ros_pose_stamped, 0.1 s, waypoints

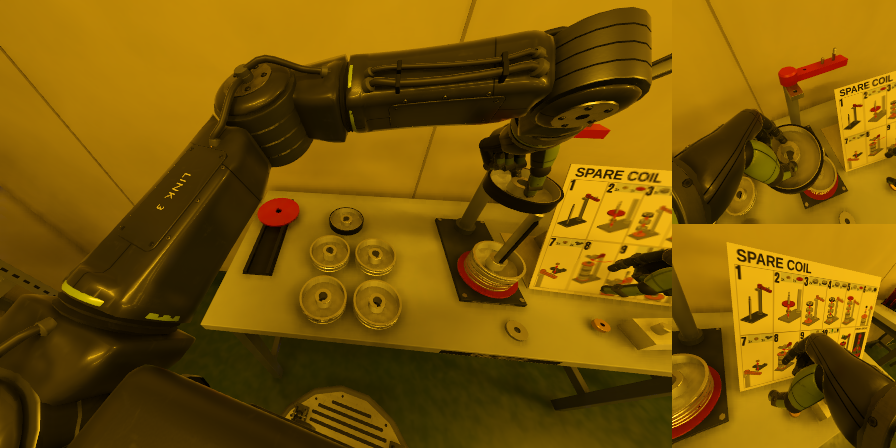R 477 -421 134, 27 31 -91, 88 -47 10, 29, tips 15 16 124, 15 77 126, 6 43 74, -10 41 66, -22 40 59. L 491 -181 299, 9 -42 -91, -98 -21 0, 18, tips 15 -24 124, 15 -68 125, 7 -45 63, -10 -42 56, -22 -42 51. Base. Head 17 45. Camera 99 22 516, 67 21 -71, 30 -95 0
right_pose: {position: {x: 0.4773, y: -0.4214, z: 0.1342}, orientation: {x: -0.834, y: -0.511, z: -0.198, w: 0.062}}
right_gripper: {position: 0.0289}
right_thumb: {thumb_x: 0.0150, thumb_y: 0.0163, thumb_z: 0.1245}
right_index: {index_x: 0.0149, index_y: 0.0771, index_z: 0.1256}
right_middle: {middle_x: 0.0065, middle_y: 0.0433, middle_z: 0.0740}
right_ring: {ring_x: -0.0098, ring_y: 0.0406, ring_z: 0.0664}
right_little: {little_x: -0.0218, little_y: 0.0395, little_z: 0.0591}
left_pose: {position: {x: 0.4910, y: -0.1815, z: 0.2995}, orientation: {x: 0.758, y: -0.615, z: 0.170, w: 0.136}}
left_gripper: {position: 0.0179}
left_thumb: {thumb_x: 0.0154, thumb_y: -0.0237, thumb_z: 0.1243}
left_index: {index_x: 0.0150, index_y: -0.0678, index_z: 0.1252}
left_middle: {middle_x: 0.0066, middle_y: -0.0454, middle_z: 0.0625}
left_ring: {ring_x: -0.0101, ring_y: -0.0423, ring_z: 0.0561}
left_little: {little_x: -0.0219, little_y: -0.0416, little_z: 0.0508}
base: {forward: 0.0000, left: 0.0000, turn_left: 0.000}
head: {pan: 0.302, tilt: 0.792}

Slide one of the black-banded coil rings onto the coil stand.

right_pose: {position: {x: 0.4763, y: -0.4226, z: 0.1341}, orientation: {x: -0.835, y: -0.511, z: -0.195, w: 0.062}}
right_gripper: {position: 0.0293}
right_thumb: {thumb_x: 0.0153, thumb_y: 0.0162, thumb_z: 0.1244}
right_index: {index_x: 0.0149, index_y: 0.0770, index_z: 0.1256}
right_middle: {middle_x: 0.0065, middle_y: 0.0434, middle_z: 0.0732}
right_ring: {ring_x: -0.0098, ring_y: 0.0406, ring_z: 0.0666}
right_little: {little_x: -0.0214, little_y: 0.0395, little_z: 0.0582}
left_pose: {position: {x: 0.5059, y: -0.2266, z: 0.2995}, orientation: {x: 0.758, y: -0.615, z: 0.171, w: 0.135}}
left_gripper: {position: 0.0022}
left_thumb: {thumb_x: 0.0174, thumb_y: -0.0448, thumb_z: 0.1184}
left_index: {index_x: 0.0182, index_y: -0.0472, index_z: 0.1183}
left_middle: {middle_x: 0.0067, middle_y: -0.0447, middle_z: 0.0633}
left_ring: {ring_x: -0.0102, ring_y: -0.0425, ring_z: 0.0559}
left_little: {little_x: -0.0213, little_y: -0.0408, little_z: 0.0525}
base: {forward: 0.0001, left: -0.0006, turn_left: 0.000}
